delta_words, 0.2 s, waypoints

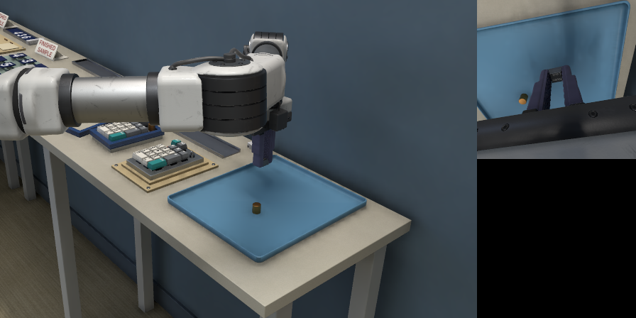R 66 529 1056, 1 100 0, 69 0 72, 17. Base. Camera 593, 1 45 89, 100 -3 0

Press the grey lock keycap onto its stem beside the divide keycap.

R left 54 up 9 away 28 ccw 22 close 4 B500500500
